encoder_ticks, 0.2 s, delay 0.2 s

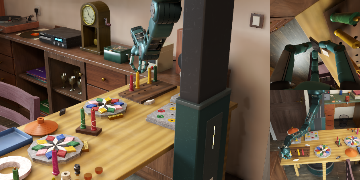R joints 36 41 62 -15 -66 -158, 532 -366 915, 0 -1 -100, -54 84 0, 20, tips 0 -18 152, 18 11 153, -13 8 151. Torso joints 720. Base. Camera -837 1210 1615, 62 -69 -37, -75 -67 0
2461,2516,2754,1879,1302,256,20,0,-18,152,18,11,153,-13,8,151,720,0,0,2048

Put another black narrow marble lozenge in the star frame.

2369,2430,2959,1906,1188,206,4,0,-13,150,10,7,149,-10,6,150,720,0,0,2048
